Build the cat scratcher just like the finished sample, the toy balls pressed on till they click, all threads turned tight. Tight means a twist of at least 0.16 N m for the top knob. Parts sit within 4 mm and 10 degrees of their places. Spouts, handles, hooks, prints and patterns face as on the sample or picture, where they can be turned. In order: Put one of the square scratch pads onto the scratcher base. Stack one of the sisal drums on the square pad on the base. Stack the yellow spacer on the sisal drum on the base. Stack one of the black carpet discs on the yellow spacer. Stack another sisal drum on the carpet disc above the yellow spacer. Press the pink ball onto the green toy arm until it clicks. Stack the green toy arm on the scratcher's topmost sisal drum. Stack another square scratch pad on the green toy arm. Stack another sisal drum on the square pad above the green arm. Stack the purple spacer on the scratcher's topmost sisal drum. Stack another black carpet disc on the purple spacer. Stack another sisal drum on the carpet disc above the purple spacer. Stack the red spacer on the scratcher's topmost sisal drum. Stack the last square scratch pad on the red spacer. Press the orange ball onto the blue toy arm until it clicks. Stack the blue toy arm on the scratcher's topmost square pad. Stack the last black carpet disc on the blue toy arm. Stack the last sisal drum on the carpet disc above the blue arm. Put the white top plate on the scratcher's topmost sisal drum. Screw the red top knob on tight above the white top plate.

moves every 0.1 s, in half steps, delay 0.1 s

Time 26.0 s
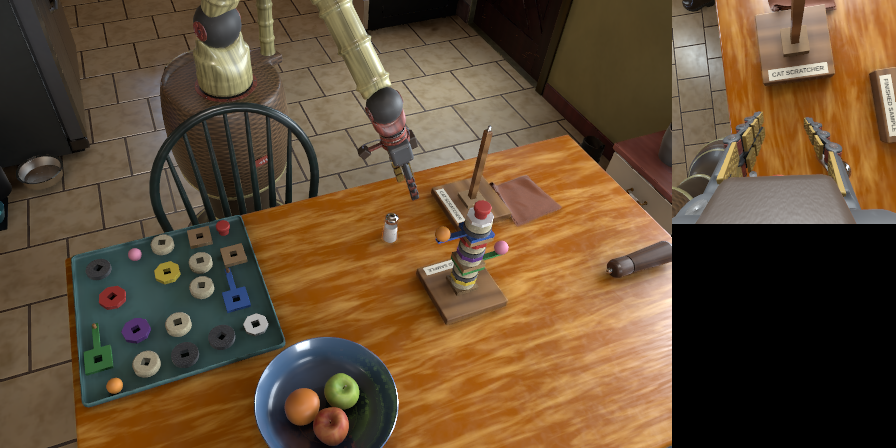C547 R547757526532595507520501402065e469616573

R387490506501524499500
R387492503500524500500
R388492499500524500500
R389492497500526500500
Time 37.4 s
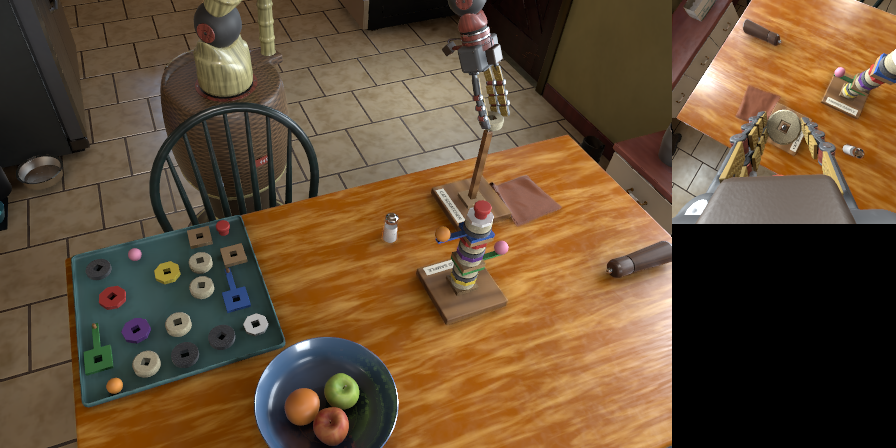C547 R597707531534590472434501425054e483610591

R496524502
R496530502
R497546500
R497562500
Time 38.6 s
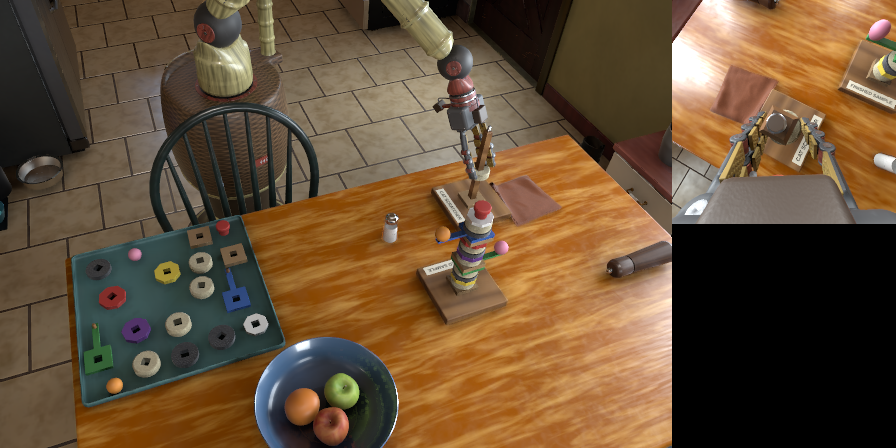C547 R597748531534590472434501425054e495626586

R499572499
R499556499
R499534499
R499514499500500500516
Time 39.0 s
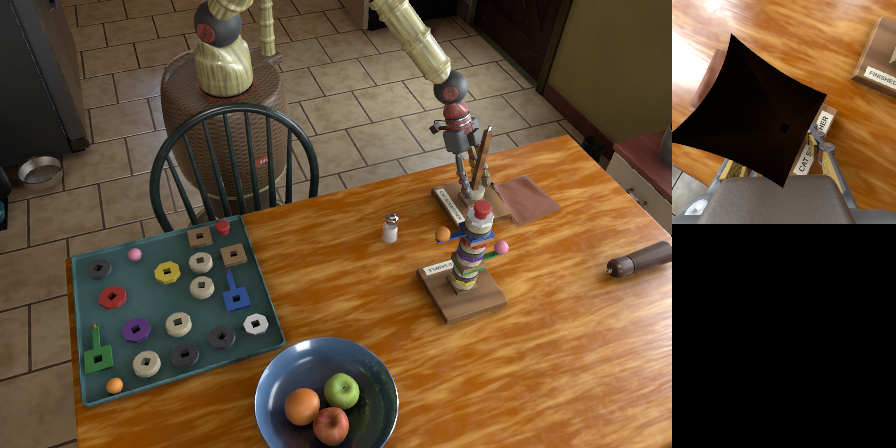C547 R597765531534590472434501424054e500634583

hold
R497500500
hold
R497498500
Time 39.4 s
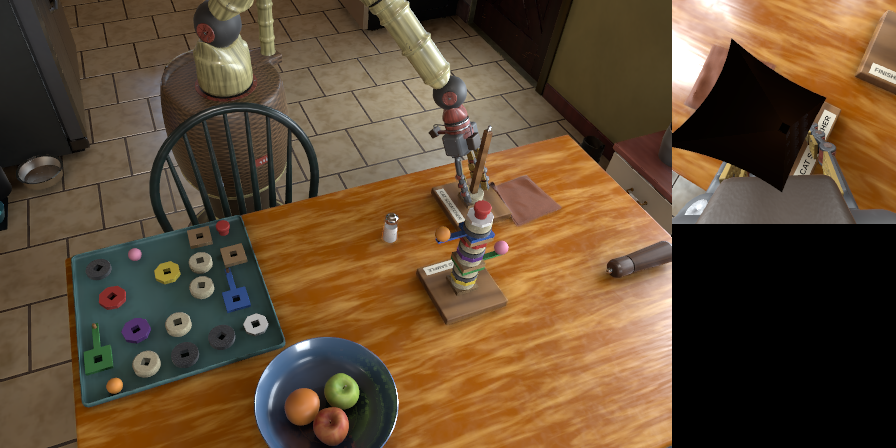C547 R597767531534590472435501424057e501636583

hold
hold
hold
hold
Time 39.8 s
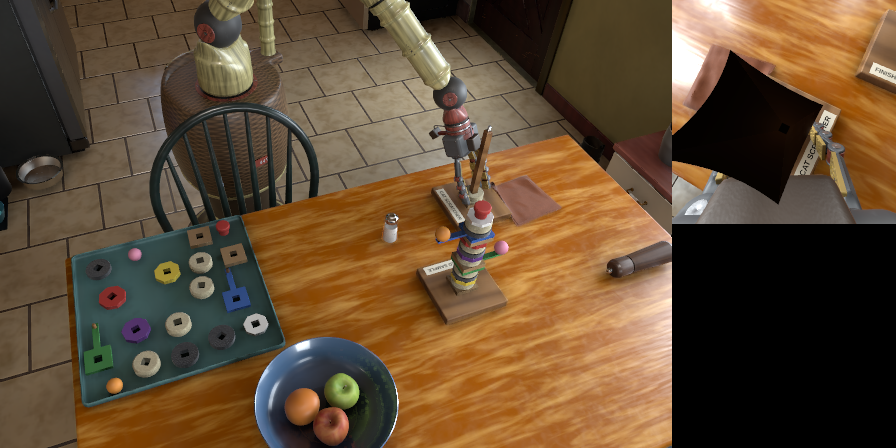C547 R597767531534590472434501424070e501636583

hold
R489486506
R478476515
R462458530
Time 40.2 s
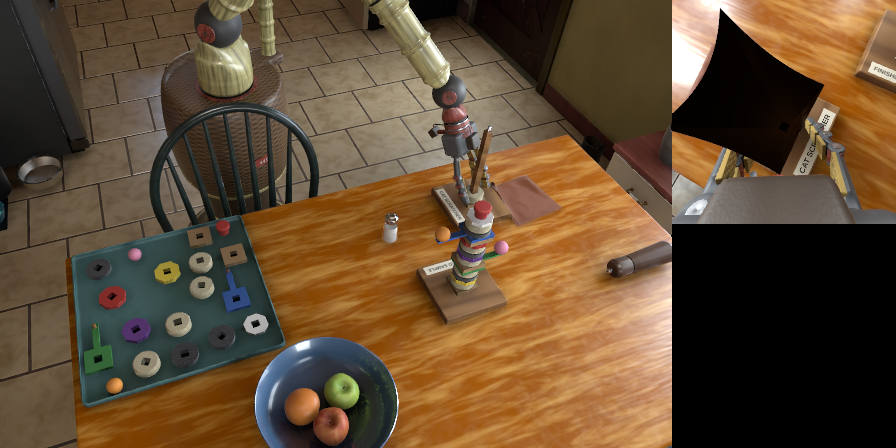C547 R596766532534590472434501424070e500635583

R450444541
R440430546
R430426542
R425426521
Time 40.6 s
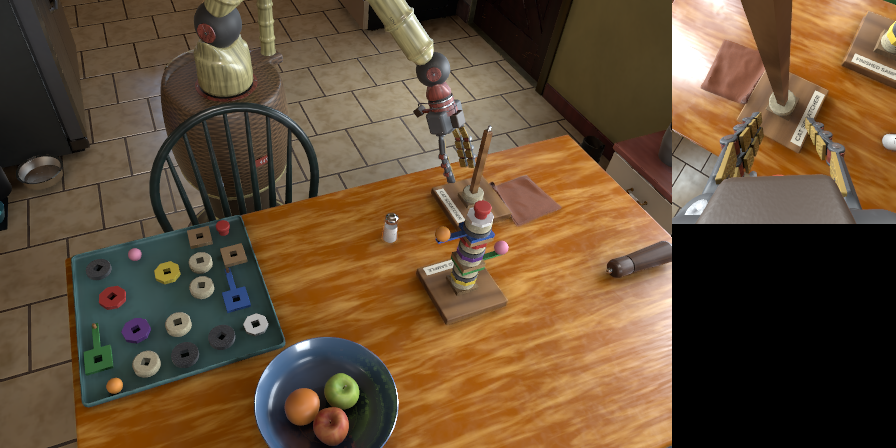C547 R585754541534590472435501424070e491623589

R419428497
R415430478501498501500
R415430469
R415430466501498501500
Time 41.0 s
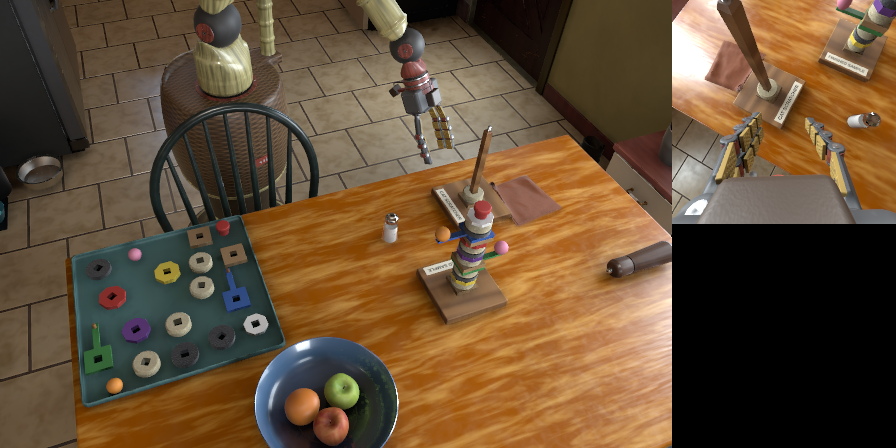C547 R568739539535590472435501424070e474609594

R415430466
R416430465500498503500
R416432465502496504500
R415434463
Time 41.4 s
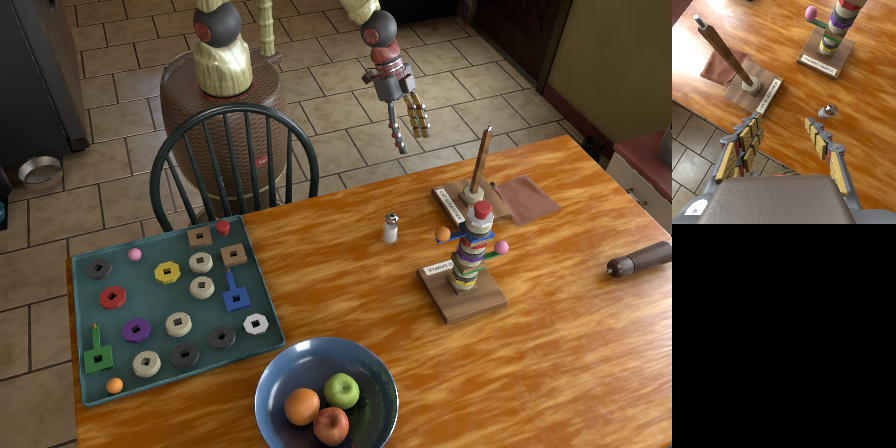C547 R550724532535590473437501422070e458600596

R413436462501496501500
R409440461
R406444461500496503500e448478515
R403450461500496503500
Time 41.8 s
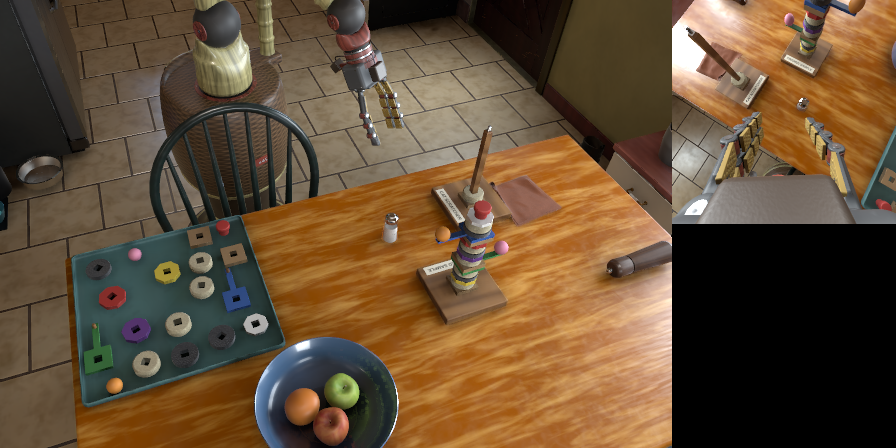C547 R531712524535590475439501421070e443594601

R403456458500496503500
R400466458500496503500
R399472457501496501500
R397480456501496501500
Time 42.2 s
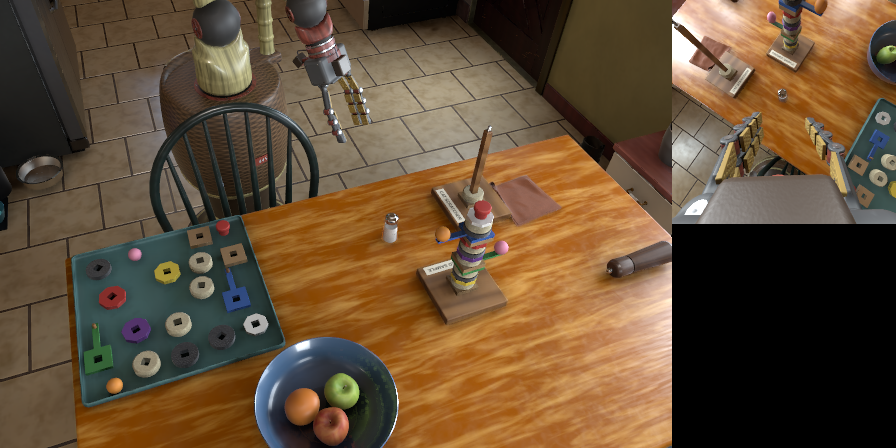C547 R507703514535591477443501418070e431590607

R394488456500496503500
R394498456500496503500
R396508457500496503500
R397518456500496503500
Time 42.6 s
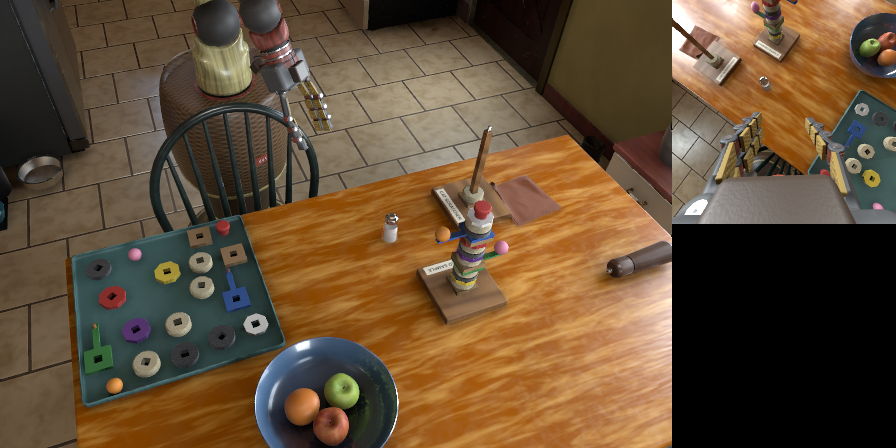C547 R488702506535591479445501416070e428590607

R399524457499496501500
R400532458499496501500
R403540461500496503500
R406550461500496503500
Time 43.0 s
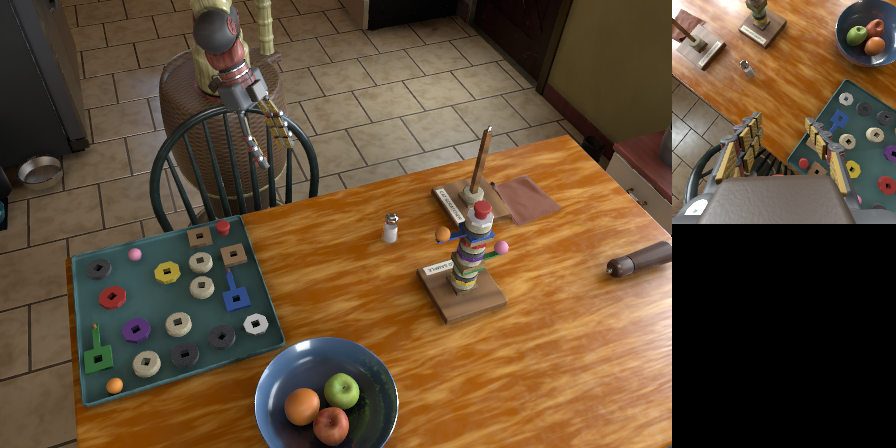C547 R464710496536591481449501414070e426593598

R410554462497496503500
R413560465497496503500
R415562466
R418568469500498503500
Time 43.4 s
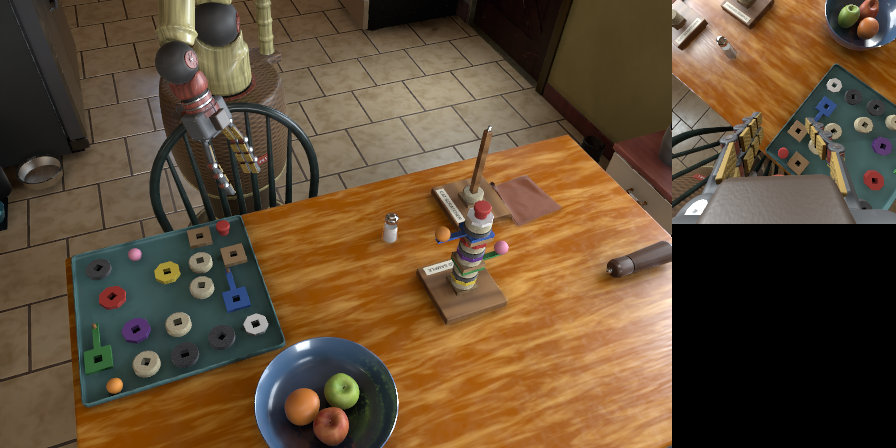C547 R445723488535592481452501412070e422597585

R422572467500496503500
R425574470
R425574470499498501500
R425572473499496501500
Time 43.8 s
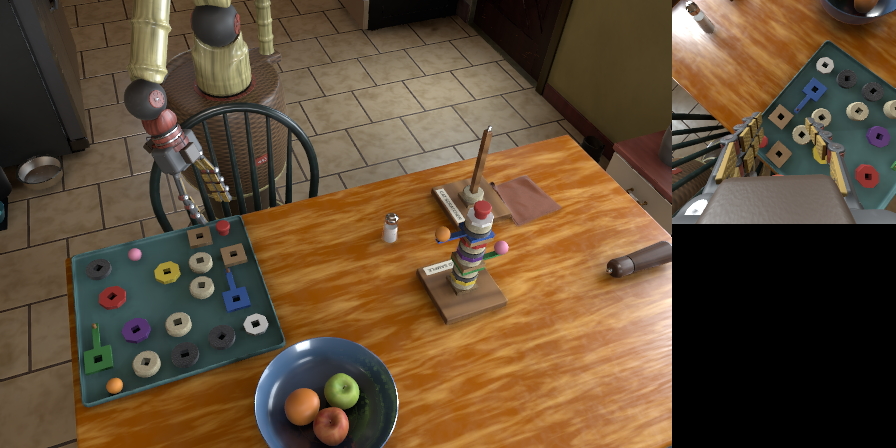C547 R431738482535592483454501411070e417604574

R425572473
R425570470497498503500
R422566467
R422556470
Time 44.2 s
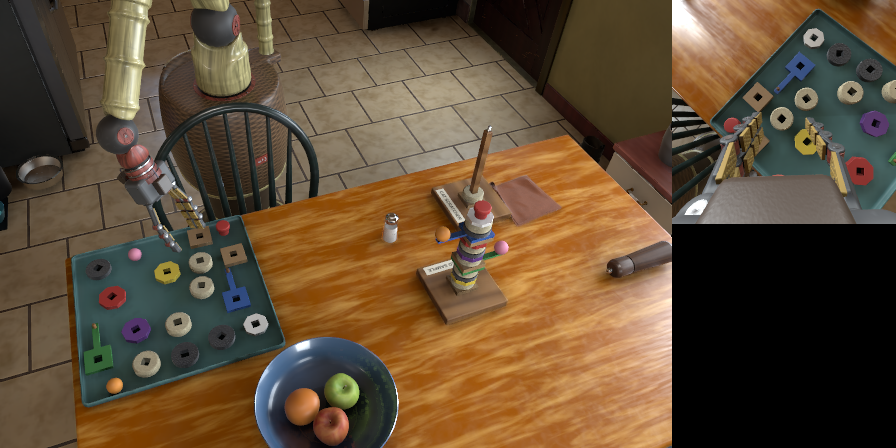C547 R414754475535592484457501410070e408614560

R428546473499500501500
R448528480
R467516489
R484504497
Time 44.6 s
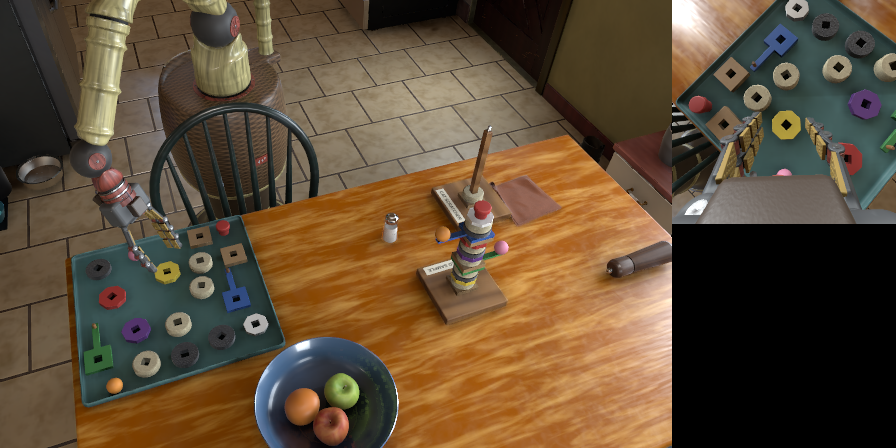C547 R401763470535592484457501410070e400624551

hold
hold
hold
hold
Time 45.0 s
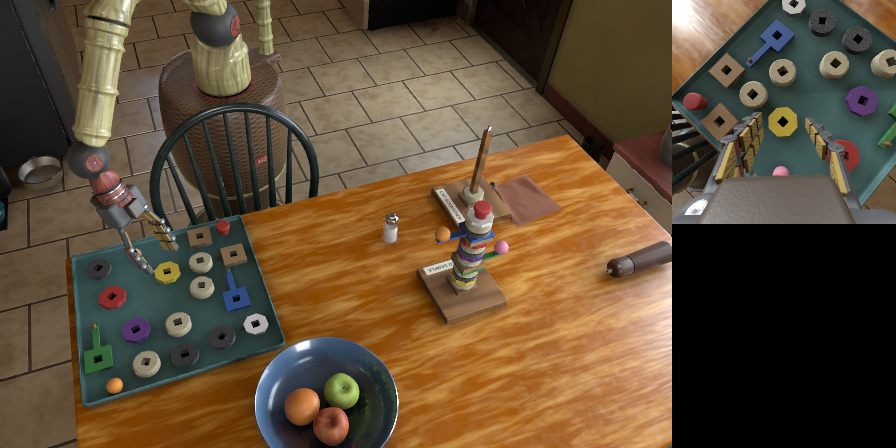C547 R399764469534592483457500410070e398625551

hold
R502496504
R504496504
hold
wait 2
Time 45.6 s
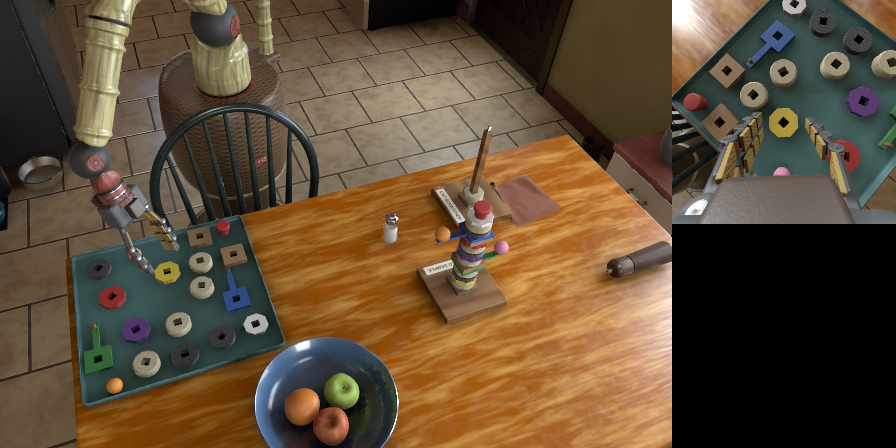C547 R400764469534592483457500410070e399625551

R499508504
R500522506
R502534504
R501536501500500500460
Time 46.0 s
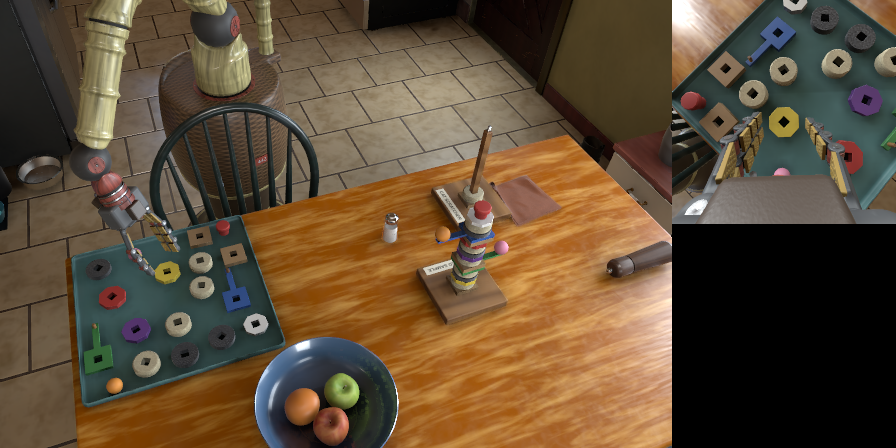C547 R400766470534592483457500410070e398626550

R500532503500500500460
R500524503500500500460
R502512504
R500500503
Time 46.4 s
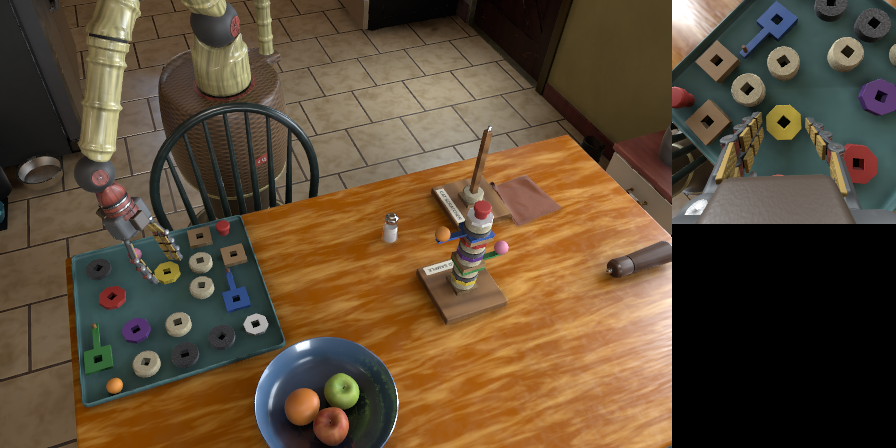C547 R400775470535592484457501410069e397631546

R500496503499500501460
R500496503499500501460
R500498503500500500490
R500498503499500499490
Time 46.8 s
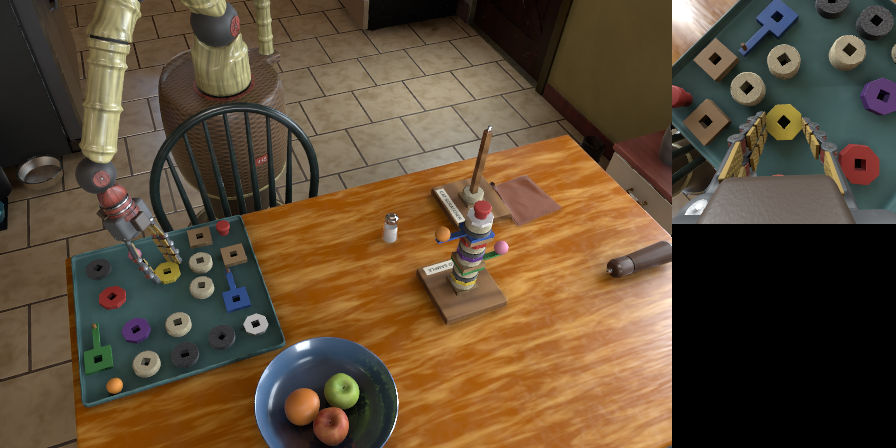C547 R400775470534593484457500410057e397631546

R500498503499500499490
hold
hold
R501484501
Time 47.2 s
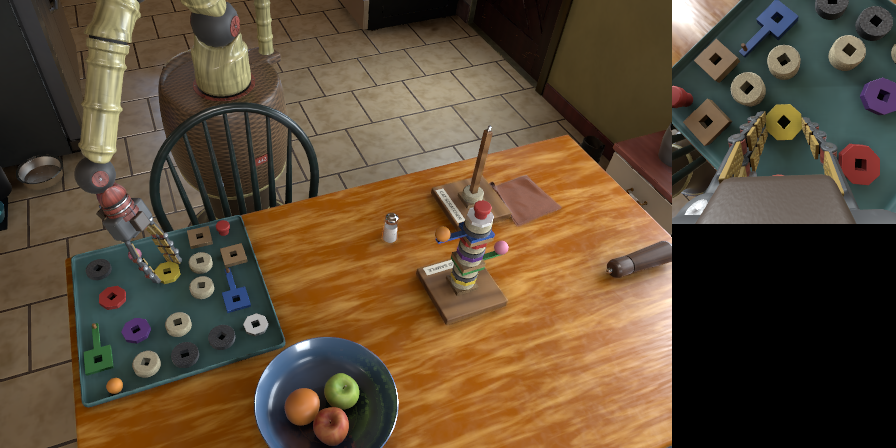C547 R400775470535592484457500410057e397631546

R501466501
R503438503
R507418507
R523406510
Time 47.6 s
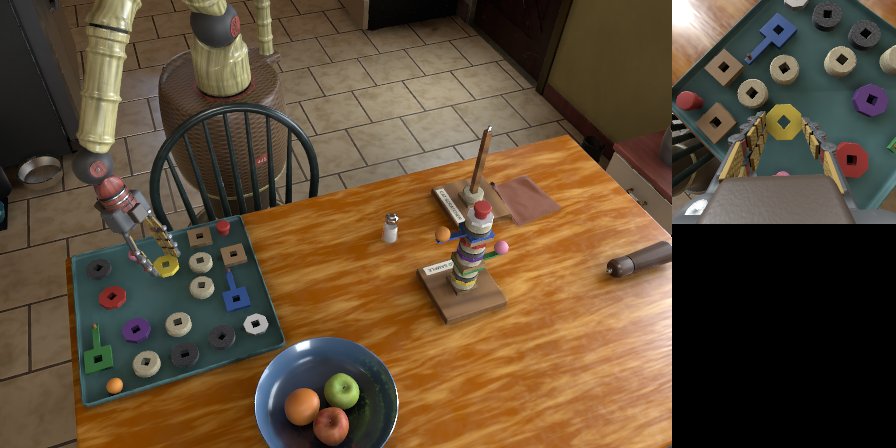C547 R400766470535592483457500410057e398627549

R546406517
R568422523
R585440528
R595454532
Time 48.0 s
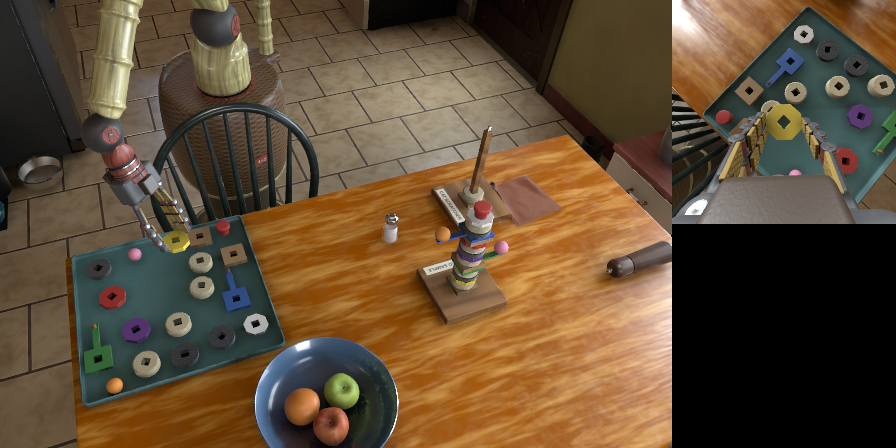C547 R414747475534592483457500410057e408612562

R599460533
R601464534
R601466534
R599466533
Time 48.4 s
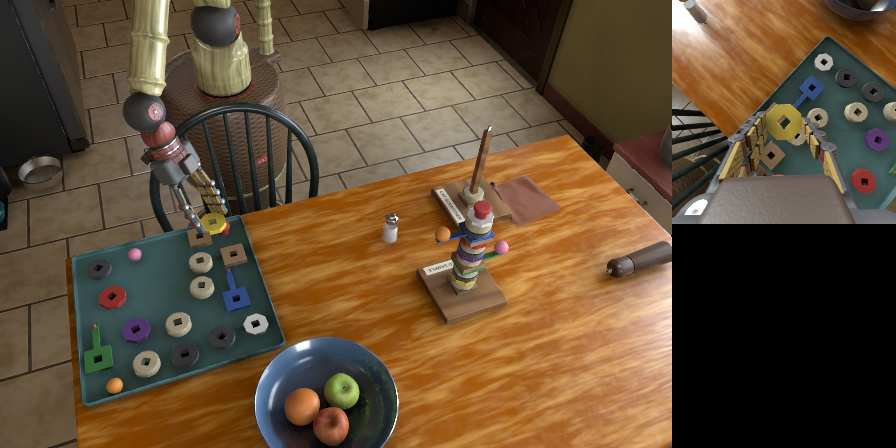C547 R434740480534592483456499410057e416607569

R599464533
R599464533
R601464534
R601464534
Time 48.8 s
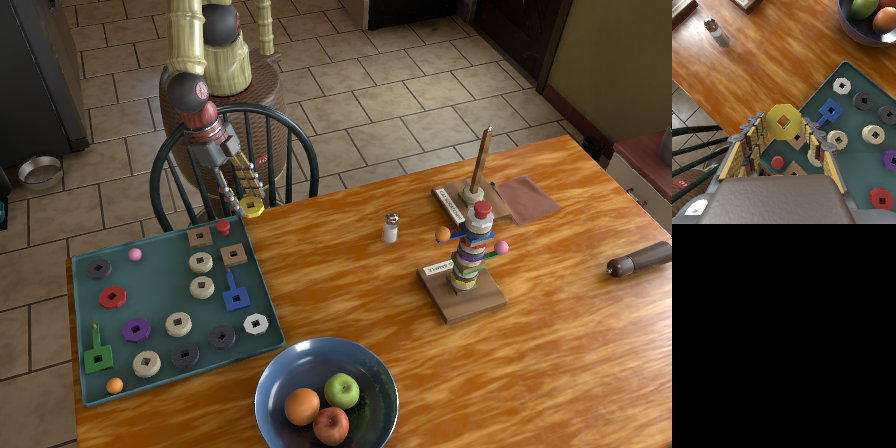C547 R456733487534592483457499410057e424602578

R600466536
R599466533
R599464533
R599464533
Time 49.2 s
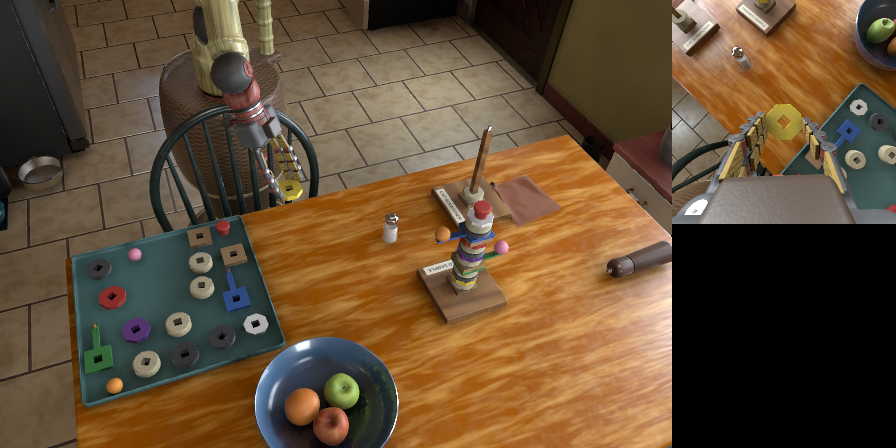C547 R478726495535592483457500410057e431598585

R599464533
R599466533
R598466532
R598466532
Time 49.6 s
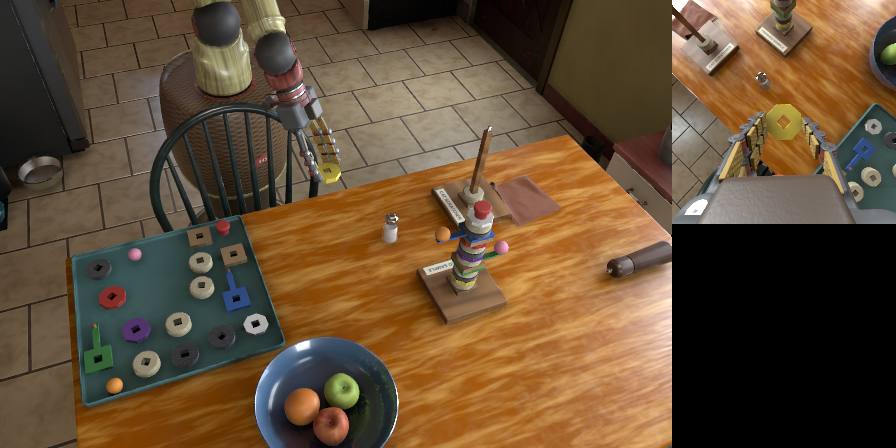C547 R503719503535592483457500410057e438596591

R598464532
R598464532
R598466532
R598466532500500500500
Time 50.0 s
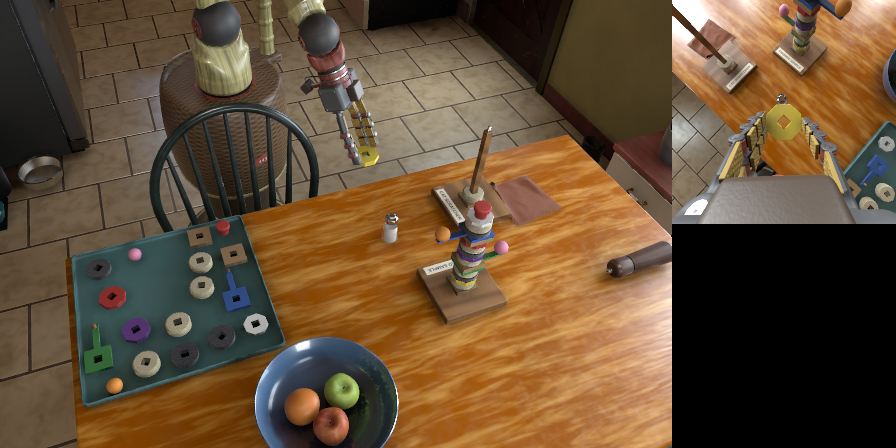C547 R522712509535592483457500410057e442595592

R598464532
R598464532
R598468532
R598470532
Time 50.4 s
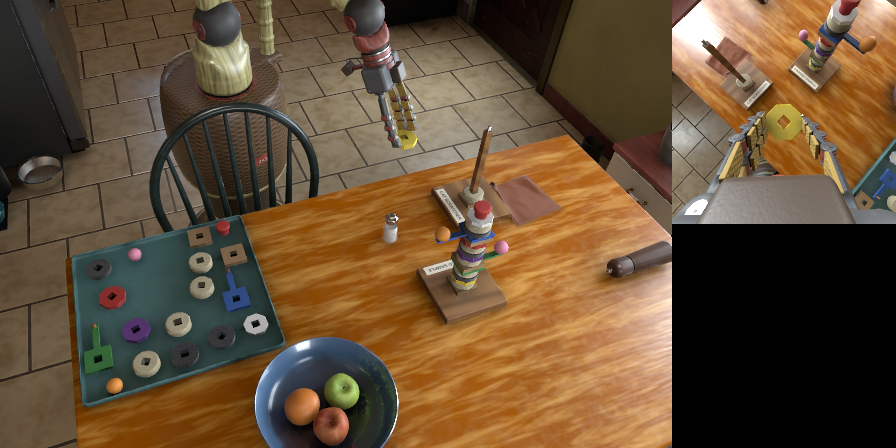C547 R547705517534592483456499410057e452596592

R598474532
R598476532
R599480533
R599484533
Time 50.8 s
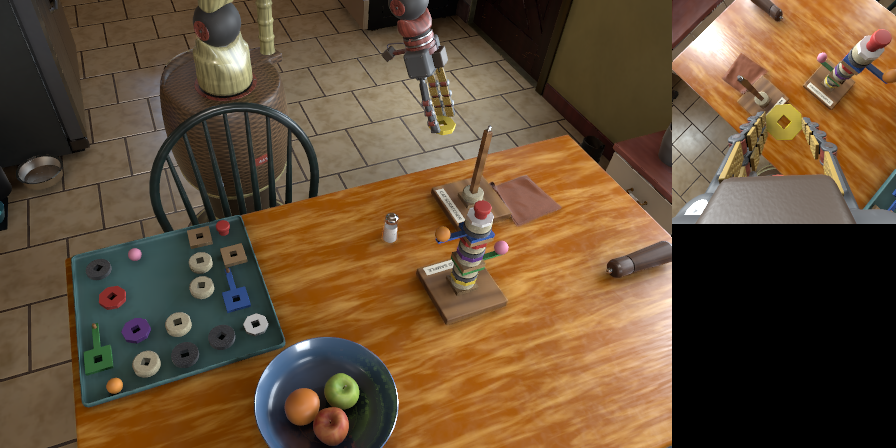C547 R570700524534592483456500410057e464600591

R599488533
R594490530
R584492527
R558494520
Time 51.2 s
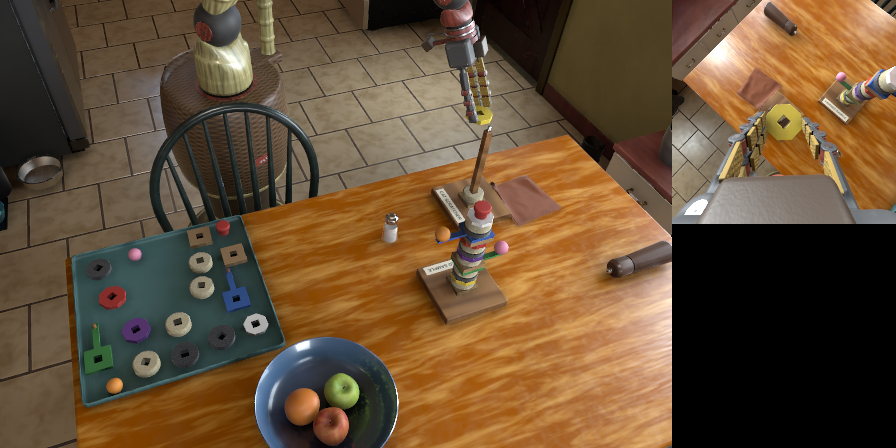C547 R589699530534592483457500410057e474604590

R532494512
R512496505
hold
hold
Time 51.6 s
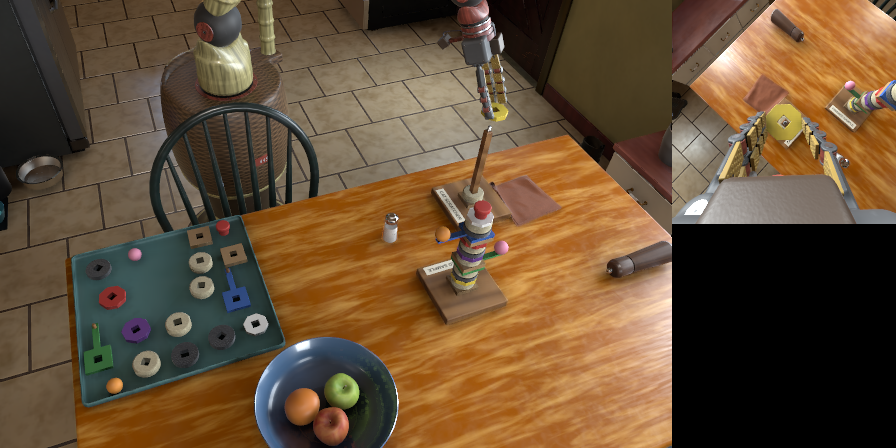C547 R596699532535592483457500410057e480608589

hold
hold
R494496500
R493496499
hold
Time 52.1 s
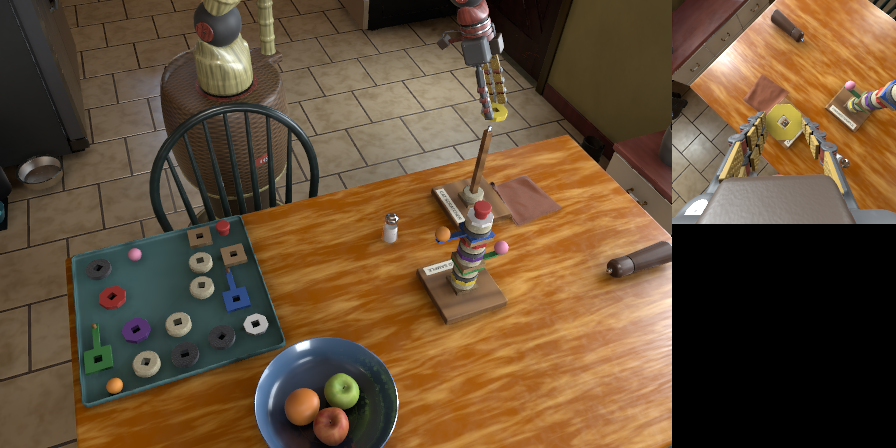C547 R596699532535592483457500410057e480608589

hold
hold
R496508502
R494522500
